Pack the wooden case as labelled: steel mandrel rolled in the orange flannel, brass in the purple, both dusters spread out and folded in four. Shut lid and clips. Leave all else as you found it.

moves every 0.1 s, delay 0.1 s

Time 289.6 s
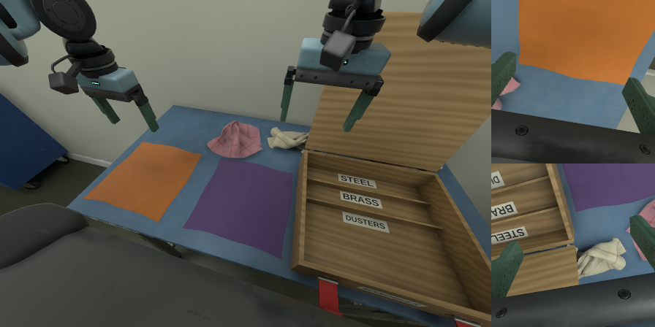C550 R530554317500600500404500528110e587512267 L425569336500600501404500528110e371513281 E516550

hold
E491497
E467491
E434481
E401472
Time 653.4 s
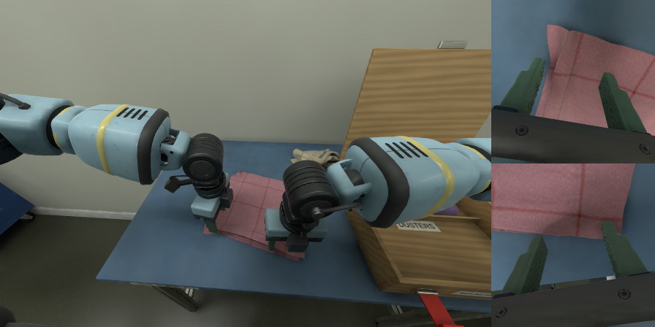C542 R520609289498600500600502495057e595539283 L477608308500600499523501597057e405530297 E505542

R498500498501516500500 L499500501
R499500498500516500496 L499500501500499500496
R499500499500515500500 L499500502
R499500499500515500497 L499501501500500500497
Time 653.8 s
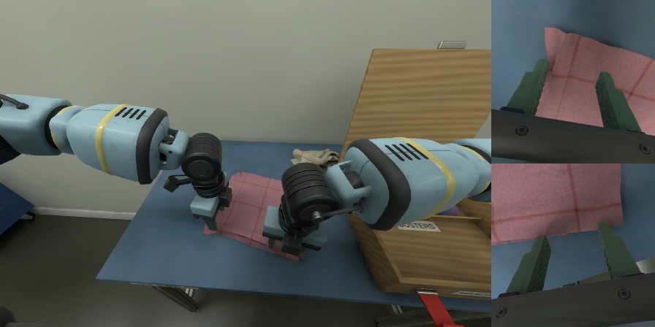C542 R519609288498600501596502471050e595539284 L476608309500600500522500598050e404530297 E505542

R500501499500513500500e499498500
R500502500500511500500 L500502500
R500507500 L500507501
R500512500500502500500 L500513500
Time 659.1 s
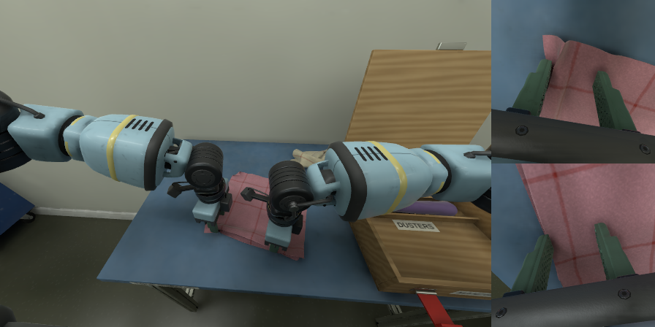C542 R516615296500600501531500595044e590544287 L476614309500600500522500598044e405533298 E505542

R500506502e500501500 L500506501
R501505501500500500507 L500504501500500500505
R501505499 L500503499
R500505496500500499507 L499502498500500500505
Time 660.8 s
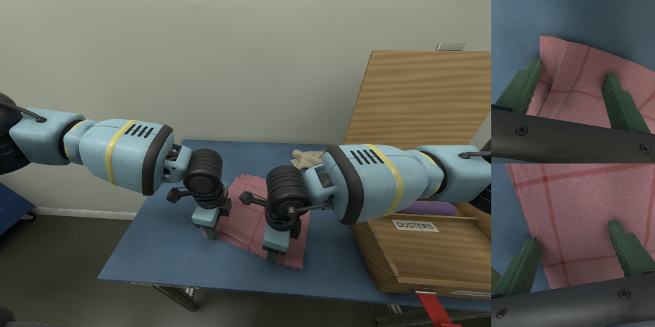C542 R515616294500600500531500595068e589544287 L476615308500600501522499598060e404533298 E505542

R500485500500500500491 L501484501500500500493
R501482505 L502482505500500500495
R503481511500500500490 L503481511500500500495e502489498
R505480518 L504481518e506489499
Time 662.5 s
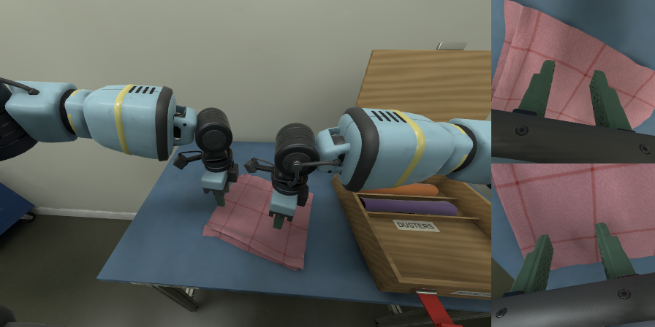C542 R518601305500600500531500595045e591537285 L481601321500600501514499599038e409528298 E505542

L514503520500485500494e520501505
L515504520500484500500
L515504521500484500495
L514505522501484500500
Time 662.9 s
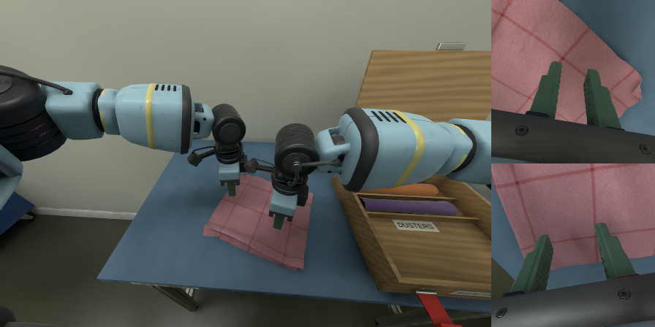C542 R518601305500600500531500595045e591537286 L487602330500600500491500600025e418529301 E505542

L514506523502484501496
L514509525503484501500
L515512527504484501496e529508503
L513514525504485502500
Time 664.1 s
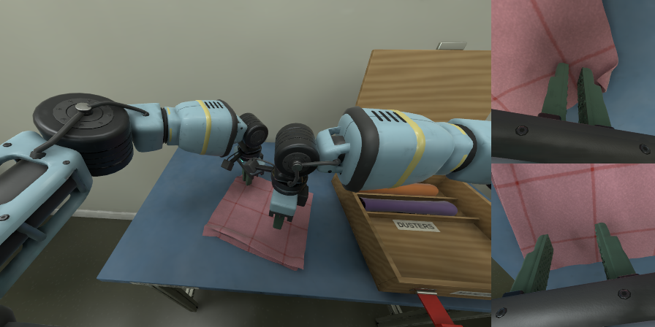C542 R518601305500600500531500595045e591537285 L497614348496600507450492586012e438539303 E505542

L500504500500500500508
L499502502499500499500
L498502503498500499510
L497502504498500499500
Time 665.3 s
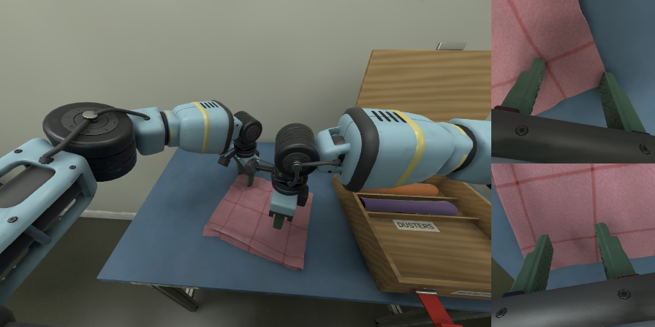C542 R518601305500600500531500595045e591537286 L495615353499600503449497586062e438543304 E505542

L497502505
hold
L499502501
hold
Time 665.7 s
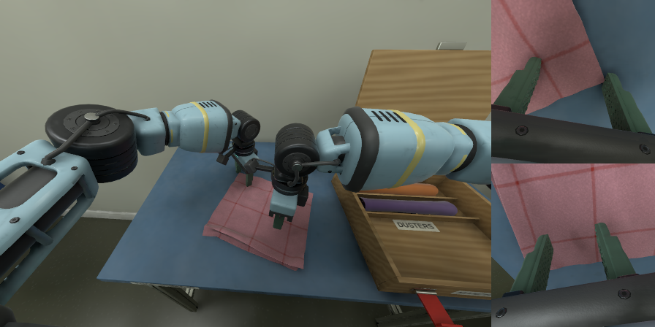C542 R518601305500600500531500595045e591537286 L494615354499600503449497586064e438543304 E505542

hold
R501500499 L499497501
R503501498500501500497 L499492501500500500496
R504500497 L500486500500502500500e500489499
R505500495500502500500 L500483498500504500493
R505501492500502500500 L497483493500509500500
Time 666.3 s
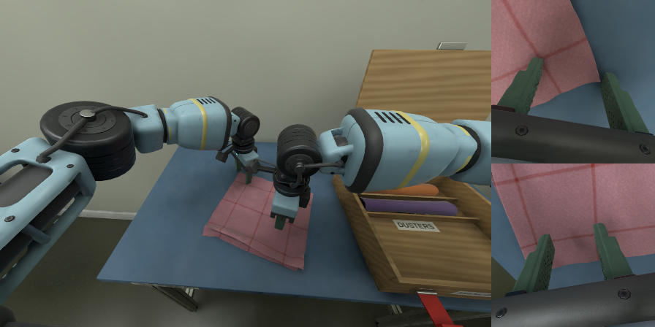C542 R519602304500600500532500595042e593537285 L494611354499600503451497587057e437540304 E505542

R504502491500503500497 L492485486499515500496
R503502490500503500500 L488485478499518500500
R503502489500503500500 L485486472499518500495
R503502488500503500500 L484488466499517500500e468482494
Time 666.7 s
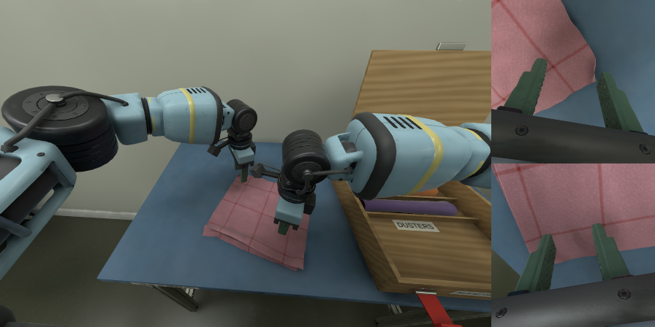C542 R520602300500600500535500594039e594538284 L491605348499600502468498595053e430535303 E505542

R502503488500503500497 L484491463499518499496
R502504489500502500500 L486494463498518500500
R502504489499502500500 L487498464498518500496
R502504488 L489501462499518500500e479493493
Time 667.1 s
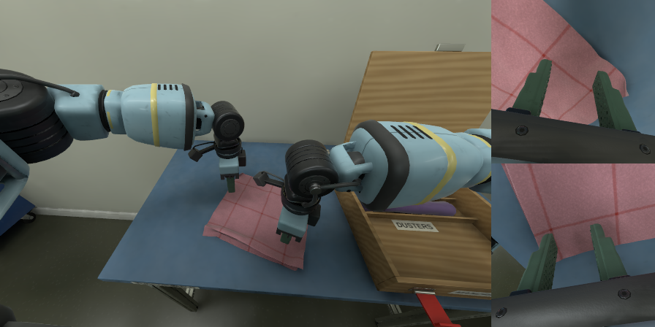C542 R522604295500600501539500592036e597538283 L484602331500600501498499600040e414530300 E505542

R503505487e504499498 L490504457500517500496
R503505487 L491506456500517500500
R502505488501500500497 L492507460499518500497
R501508490 L495511469499517500500
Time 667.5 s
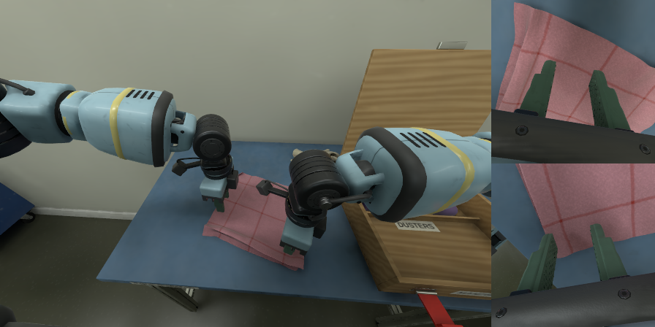C542 R523605290500600500540500592036e598537282 L480602315500600501521498598036e407527298 E505542

R501509493 L497512479499514500500
R501511495 L498512488
R500511497 L499512493500502500500
R500510499 L500511497
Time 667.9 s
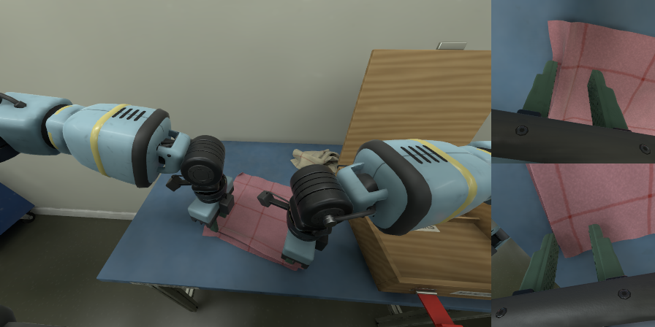C542 R523609286500600501540500592033e598540282 L478607305500600500539499592033e405529297 E505542

R500507500 L500508499
R500504500 L500504500
hold
hold
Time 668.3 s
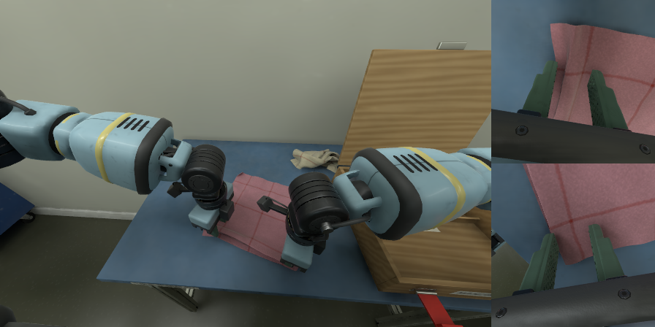C542 R523612286500600501540500592033e598542282 L478611304501600501540499592033e405531298 E505542

hold
hold
R499504498 L501505501500500500497
R498507496 L501509501500500500497e505503502
R499509497 L500510501e505503502
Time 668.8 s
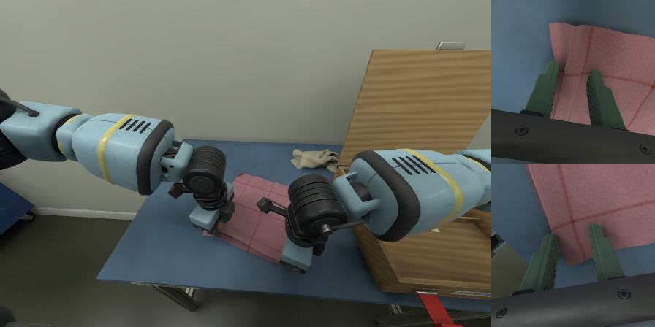C542 R523613285500600500540500592033e598542283 L478612304501600501540499592030e405532298 E505542

R500508500 L500508501
R500507500 L500507500
R500505500 L500506500
R500505500500500499500 L500503500
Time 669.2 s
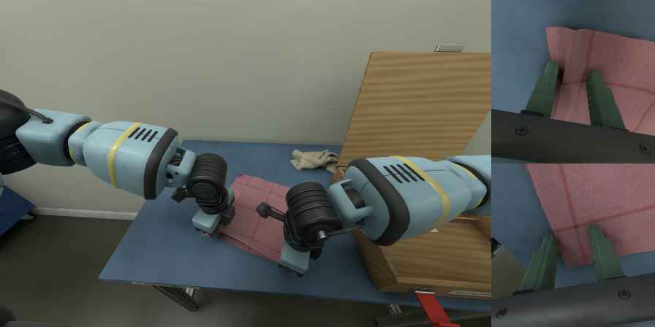C542 R523617285500600500540500592032e597544283 L478617305501600501540499592030e406534299 E505542

R501505500500500499490 L500502500500500501490
R501505502 L500502502500500500490
R502505504500500500490 L501502504500500500490
R503505506500500500490 L502502506500500500490
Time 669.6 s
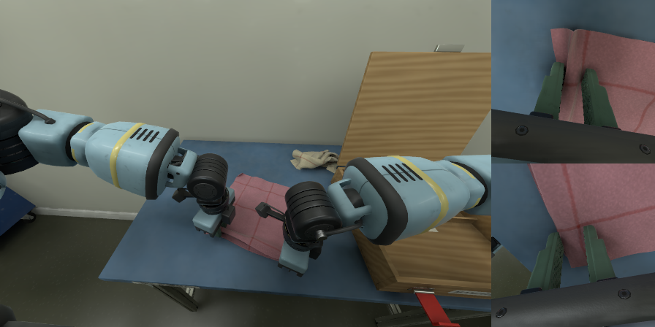C542 R523617286500600500540500592023e597545284 L478617305500600501540499592018e407534300 E505542

R504505507500500500490 L503502506500500500491
R504505506500500499493 L503502506500500500494
R504505505500500499493 L502502505500500500495
R503505504 L501502504
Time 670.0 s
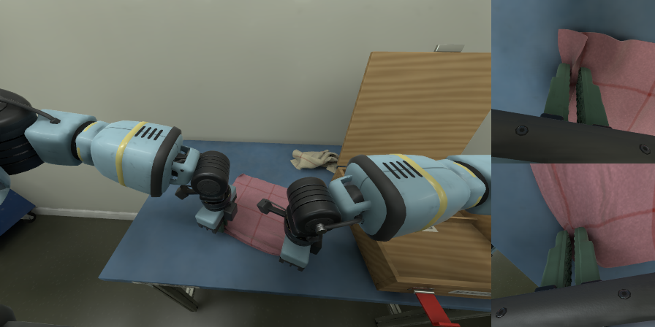C542 R523617288500600500540500592006e598545283 L479617307500600501540499592009e408535300 E505542

L501502503500500500495
L500502502500500500495
R502505502
L500503501
hold
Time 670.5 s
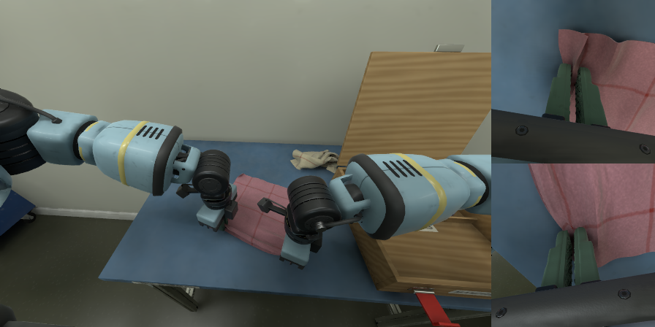C542 R524617288500600500540500592005e598545283 L480617308500600501540499592007e408535300 E505542

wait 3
L500502501
hold
hold
L500501501
R501503501 L500500501
R501502501 L500499501
R501502501
hold
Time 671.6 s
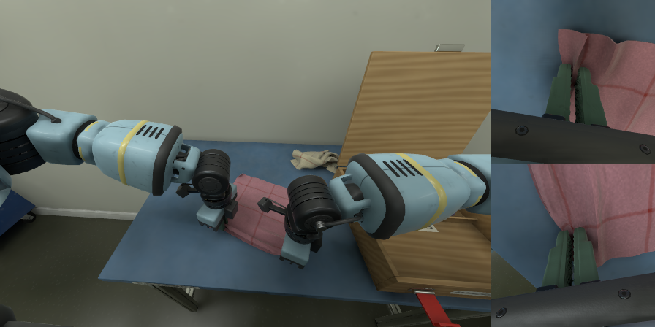C542 R524617288500600500540500592004e598545283 L480616308500600501540499592007e408535300 E505542

R501502501501500500495
hold
R501502500 L500500500
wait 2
R501499500 L500497501
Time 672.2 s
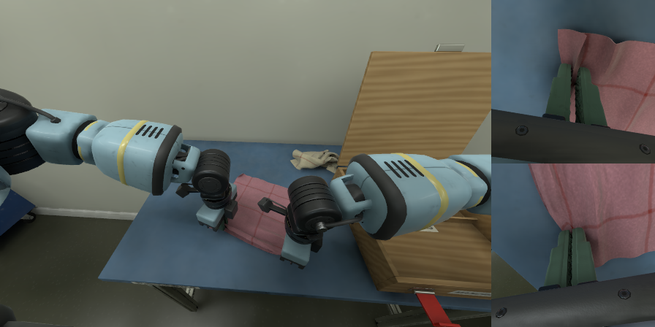C542 R524617289500600501540500592002e598544283 L480616308500600501540499592007e408535300 E505542

R501495501 L500494501
R501491502 L501490502
R501487503 L501487502
R502485504 L502485504
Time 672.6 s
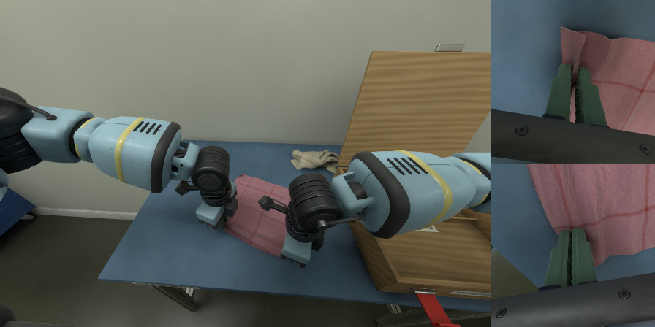C542 R524615289500600501540499592001e599543282 L480614308500600501540499592007e408534299 E505542

R503485506 L503485506e501490498
R502487506e501492498 L503488506e502490498
R502490504499500500500e502491498 L502490505
hold
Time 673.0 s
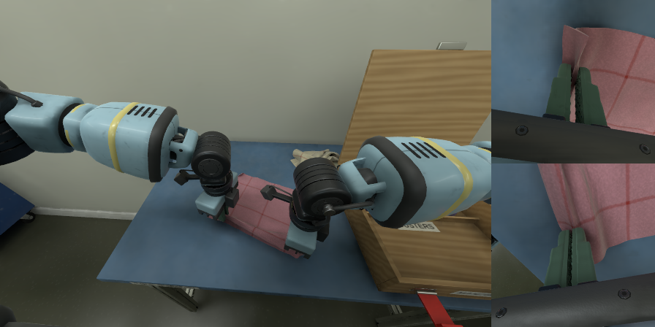C542 R525607291500600501540499592001e600538281 L481606310500600501540499592007e408528298 E505542

R500499501
hold
L500500500
hold
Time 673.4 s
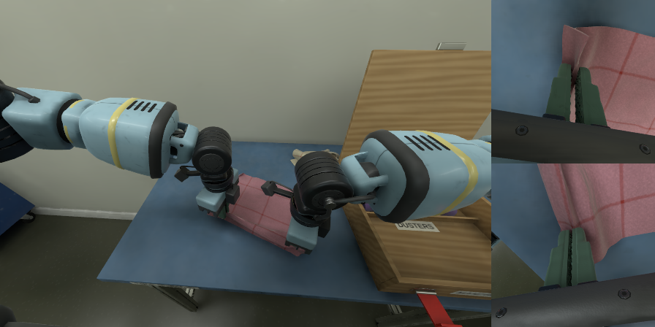C542 R525606291500600500540500592001e600538281 L481605311500600501540499592007e408528298 E505542

hold
R501498502 L501498503
R502495505 L502495506499500500500
R504493510499501501500 L504492509
R505492513 L505492512499501501500
R506491515498500500500 L506491515498501501500
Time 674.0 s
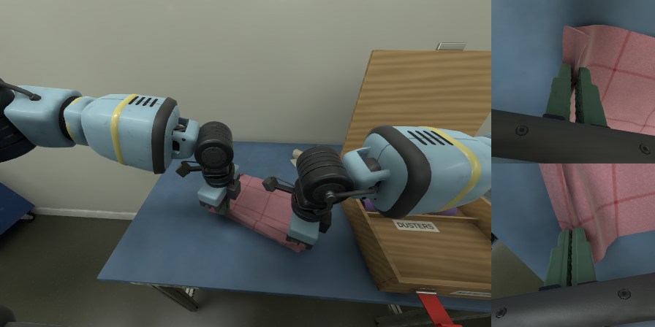C542 R527604294499600499540501591001e601537280 L482603314500600500540500592007e410528299 E505542

R507492517498500500500 L507492517498500501500
R508494519498500501500 L507494519498500501500
R508496519498500501500 L508496519498500501500
R508498520498500501500 L508498520498500501500
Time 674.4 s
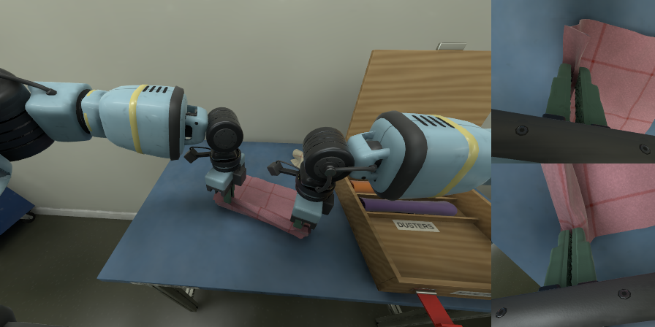C542 R530601302499600496540504591001e602537279 L485600321498600496540504591007e415529300 E505542

R508498521498500501500 L509499521498500501500
R509499521497500501500 L508499521498500501500
R509501521497500501500 L508501521497500501500e519504503
R508505520498500501500 L508505520497500501500
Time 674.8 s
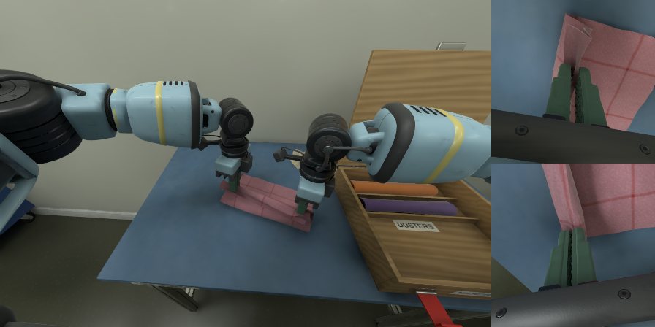C542 R533600310497600493540508591001e602538280 L488599329497600493540507591007e421531302 E505542

R507509520498500501500e496504503 L508508520498500501500
R507511519497500501500 L507511519498500501500
R507513518497500501500 L507513517498500502500
R506514515498500501500 L506514515498500502500
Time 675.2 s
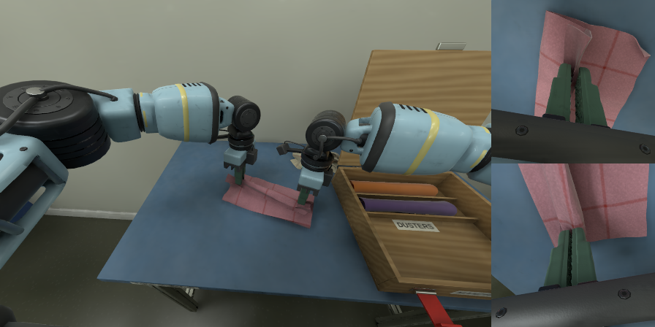C542 R536603319496599489540512591001e600541281 L492602338496599489540512591007e430535303 E505542

R506513513499500501500 L506514514498500501500
R505513512499500501500 L504514512
R504513511498500501500 L504513511499500500500
R503511509 L503511509
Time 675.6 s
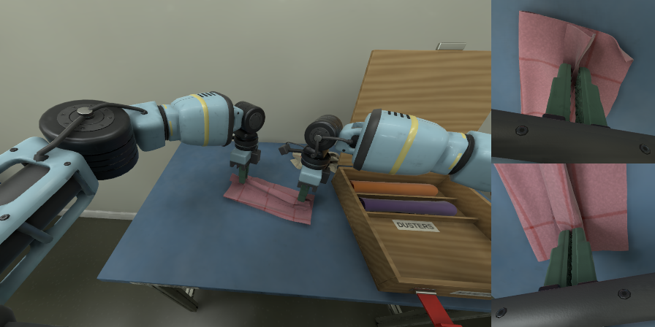C542 R538609325494599486540516590001e598545283 L494608344494599485539516591007e439542304 E505542

R503509506 L503509507
R502507504 L502506504500500501500
R501504503 L501504502
hold
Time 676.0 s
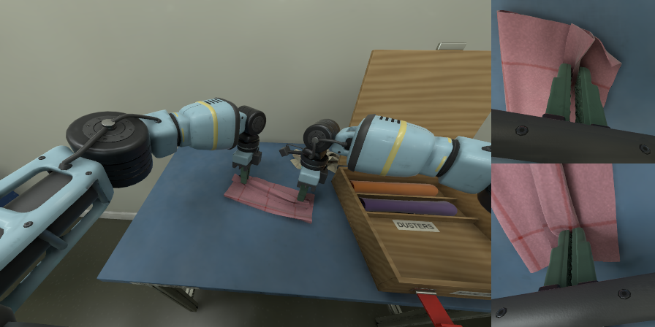C542 R540613328493599484540517590001e597548283 L495612347493599485539517590007e444546303 E505542

R500501500 L500501501
hold
hold
hold
R500498500 L500498500
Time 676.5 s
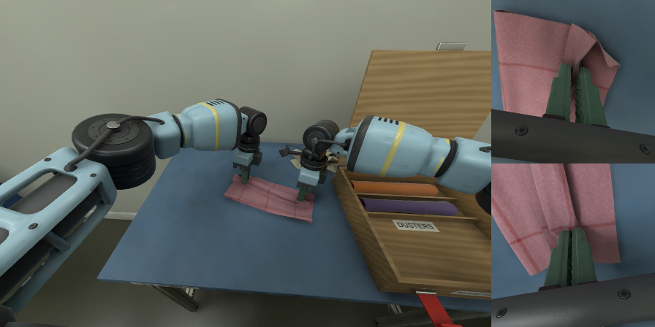C542 R540614328493599485540517590001e597548284 L496613347493599485539517590007e445546303 E505542

R500496499 L499496499
R499495497 L499494498
R498494495 L499494498
R496494492 L499495497
